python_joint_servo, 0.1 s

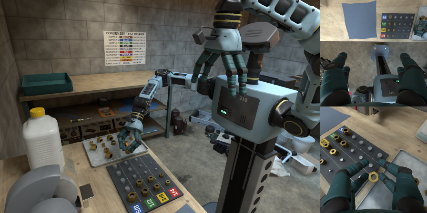R joints 90 68 -102 112 -100 33 -82, 554 -192 76, 55 46 -70, 64 -77 -1, 19, tips 19 -18 131, 19 18 131, -19 19 132, -19 -19 132. L joints 156 15 -132 60 -30 111 -59, 443 157 452, 0 0 -100, 0 -100 0, 112, tips 19 66 131, 19 -66 131, -19 -66 131, -19 66 131. Torso joints 714. Base. Camera 819 489 581, -49 -78 -38, -86 51 5
right.servo_j([1.565, 1.186, -1.788, 1.948, -1.749, 0.570, -1.439])
right.gripper.move(0.019)
right.move_thumb(0.019, -0.018, 0.131)
right.move_index(0.019, 0.018, 0.131)
right.move_middle(-0.019, 0.019, 0.132)
right.move_ring(-0.019, -0.019, 0.132)
left.servo_j([2.720, 0.268, -2.307, 1.041, -0.524, 1.941, -1.026])
left.gripper.move(0.112)
left.move_thumb(0.019, 0.066, 0.131)
left.move_index(0.019, -0.066, 0.131)
left.move_middle(-0.019, -0.066, 0.131)
left.move_ring(-0.019, 0.066, 0.131)
torso.move(0.714)
base.move(0.000, 0.000, 0.000)

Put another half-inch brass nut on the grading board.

right.servo_j([1.537, 0.980, -1.757, 1.929, -2.043, 0.635, -1.035])
right.move_middle(-0.019, 0.016, 0.131)
right.move_ring(-0.019, -0.016, 0.131)
left.servo_j([2.721, 0.270, -2.307, 1.044, -0.524, 1.939, -1.025])
